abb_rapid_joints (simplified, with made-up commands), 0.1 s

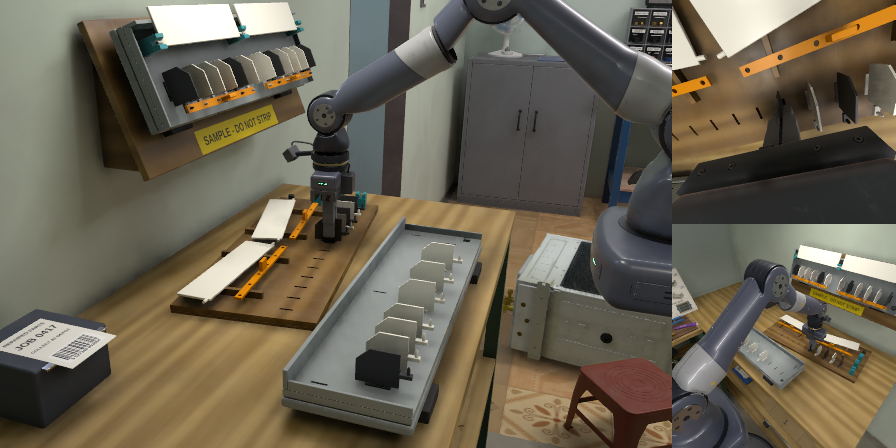R joints -2 64 58 0 58 -4, 641 25 41, -1 0 -100, 11 -99 0, 1. Torso joints 530. Base. Camera 265 1096 467, 30 -89 -34, -94 -33 2
MoveAbsJ [-2.4,64.1,58.5,-0.1,57.7,-4.1], v10, fine, tool0;
g_MoveTo 1.4;
Set_torso [530.2];
Set_base [0.0,0.0,0.0];

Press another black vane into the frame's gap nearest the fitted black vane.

MoveAbsJ [-2.7,60.9,58.9,-0.1,60.4,-3.8], v150, fine, tool0;
g_MoveTo 0.4;
